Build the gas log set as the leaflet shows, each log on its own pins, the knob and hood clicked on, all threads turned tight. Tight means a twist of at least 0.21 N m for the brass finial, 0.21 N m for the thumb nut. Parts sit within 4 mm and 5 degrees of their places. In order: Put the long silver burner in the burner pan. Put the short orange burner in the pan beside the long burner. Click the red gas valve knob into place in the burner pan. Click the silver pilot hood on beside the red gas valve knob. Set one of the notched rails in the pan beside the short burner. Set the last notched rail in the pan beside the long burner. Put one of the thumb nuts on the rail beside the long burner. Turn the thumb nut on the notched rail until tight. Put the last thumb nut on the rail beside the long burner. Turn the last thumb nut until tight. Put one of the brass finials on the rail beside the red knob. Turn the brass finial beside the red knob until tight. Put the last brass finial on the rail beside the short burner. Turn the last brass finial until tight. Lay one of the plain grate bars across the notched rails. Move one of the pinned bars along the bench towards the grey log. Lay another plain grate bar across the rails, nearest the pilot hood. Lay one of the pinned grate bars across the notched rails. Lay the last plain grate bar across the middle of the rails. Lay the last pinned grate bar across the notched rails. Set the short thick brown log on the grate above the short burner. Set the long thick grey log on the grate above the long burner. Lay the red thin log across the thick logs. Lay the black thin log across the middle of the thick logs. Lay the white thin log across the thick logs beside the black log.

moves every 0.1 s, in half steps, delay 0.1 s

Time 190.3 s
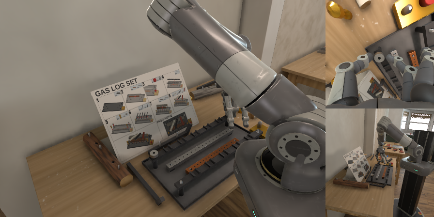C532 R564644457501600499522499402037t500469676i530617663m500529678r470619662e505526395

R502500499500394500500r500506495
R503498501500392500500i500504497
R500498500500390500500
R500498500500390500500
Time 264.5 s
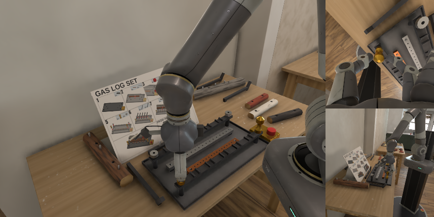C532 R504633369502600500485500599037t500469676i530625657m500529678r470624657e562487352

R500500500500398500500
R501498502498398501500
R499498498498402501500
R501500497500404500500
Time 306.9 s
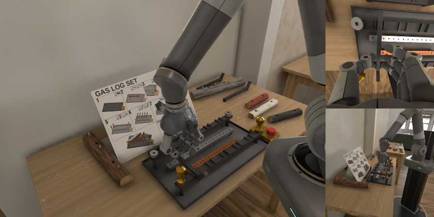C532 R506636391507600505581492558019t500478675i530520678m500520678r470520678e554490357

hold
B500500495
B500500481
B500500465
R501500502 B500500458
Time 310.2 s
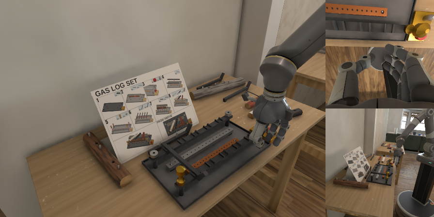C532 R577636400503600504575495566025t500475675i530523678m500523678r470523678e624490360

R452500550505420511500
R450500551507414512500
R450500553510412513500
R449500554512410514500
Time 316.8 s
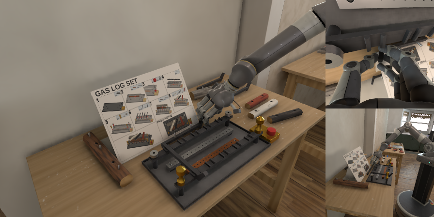C532 R541652462449585513425463446009t500486676i530505676m500518679r470504675e648532422

R540498540500494500500
R537498543500494500500
R534498546500492500500
R532500545502492499500
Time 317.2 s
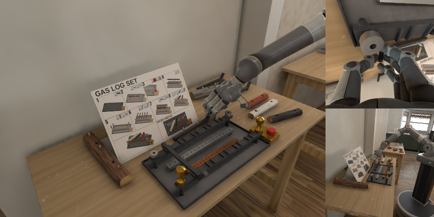C532 R549652470448585511427463443009t500486676i530505676m500518679r470504675e656537425

R532500545502492499500
R532498545500492500500
R528498541500494500500
R521500530500496500500i500499500m500486496
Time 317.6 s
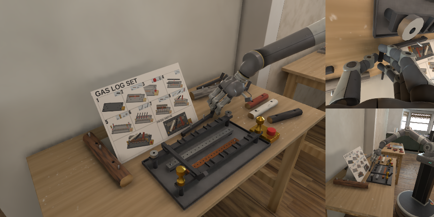C532 R557653482448585507431463438009t500486676i530504676m500518679r470504675e665547428

R509502516
R502504506
R500502500
hold
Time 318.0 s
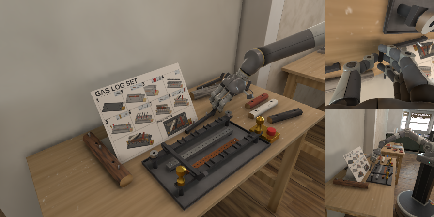C532 R558653485447585506432463437009t500485676i530504676m500518679r470504675e666549429

hold
Rt500506498m500493498
R502496499t500501500m500499500
R506484504t500499500i500502500m500501500r500502500
R511474511t500497499i500503500m500503499r500503500
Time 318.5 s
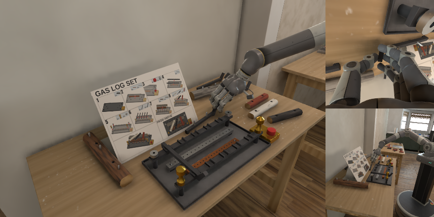C532 R559653485448585506432463437011t500484676i530504676m500519679r470504675e666548428

R514472512t500496499i500505500m500504499r500505500
R511474511t500492499i500513501m500508499r500512501
Rt500491500i500516502m500506500r500515502
R503496501i500514502m500502500r500513502
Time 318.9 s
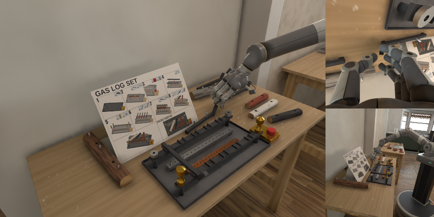C532 R561647487448585507432463437022t500479675i530512676m500524678r470512675e668546427

Rm500499500r500509502
Ri500504501
R499498498
R499486498
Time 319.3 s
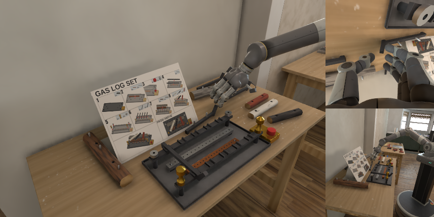C532 R561647487448585507432463437028t500474676i530523678m500525678r470523678e668546427

R500474500i500501500
R500470500
R500472500
R500482500
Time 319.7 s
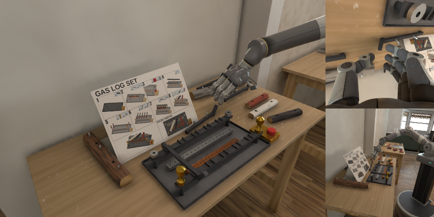C532 R561642487448585507432463437028t500474676i530524678m500524678r470523678e668543426

hold
hold
hold
B501500500
B510500500
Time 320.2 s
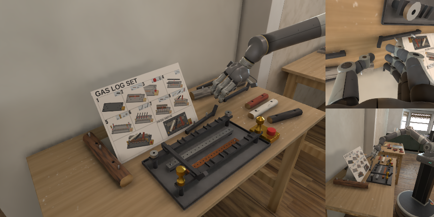C532 R561640487448585507432463437028t500474676i530524678m500524678r470523678e668542426

B524500500
B534500500
B534500501
B523500501
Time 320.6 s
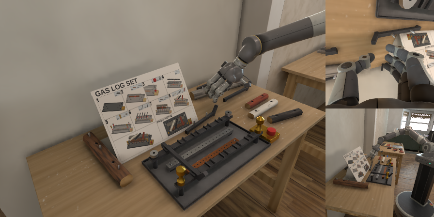C532 R550640488448585507432463437028t500474676i530524678m500524678r470523678e655542427

hold
hold
hold
hold
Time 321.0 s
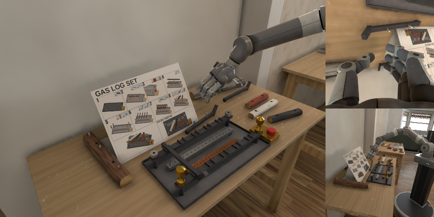C532 R547640489448585507432463437028t500474676i530524678m500524678r470523678e654542427

hold
hold
R505498496494510500500t500502500i500498500m500497500r500498500
R510498492487522499500i500499500m500499500r500499500
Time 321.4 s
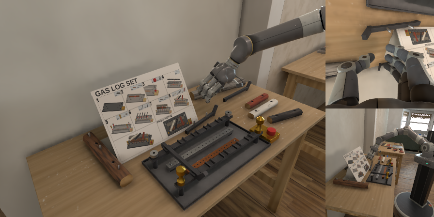C532 R546640488448585507432463437028t500474676i530524678m500524678r470523678e653542427

R518496486477536497500t500506498i500497499m500497499r500498499
R523494482468552496500t500501500i500499500m500499500r500500501
R528496478461568495500t500505498i500497499m500496499r500498499
R529494475456580492500t500501501i500498501m500498501r500498501
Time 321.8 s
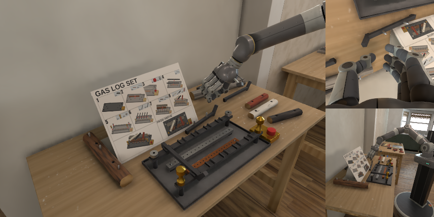C532 R551639485452587506415455473022t500477675i530522678m500522678r470522678e651533423

R525492472453588491500t500503500i500499500m500499500r500499500
R524492475453592491500t500499501r500499500
R521494476456594492500
R516494476459594491500e455460471
